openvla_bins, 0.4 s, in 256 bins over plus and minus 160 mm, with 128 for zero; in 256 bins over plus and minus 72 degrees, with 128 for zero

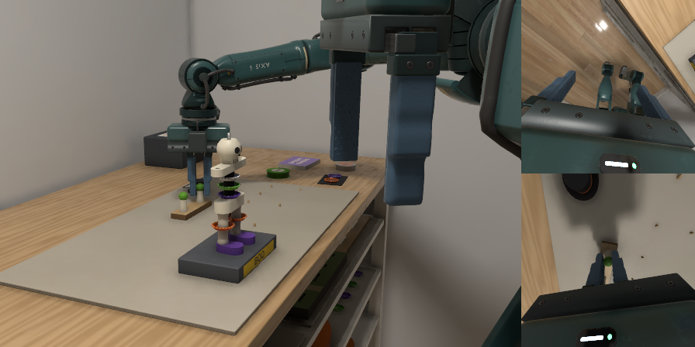R -113 28 1041, -1 97 23, 100 0 3, 14. L 73 -8 376, 0 97 24, -14 -23 96, 110. Base. Camera 1165, 0 -97 -24

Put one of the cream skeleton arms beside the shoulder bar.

135 90 84 128 128 128 20 128 128 128 128 128 128 255 128 128 128
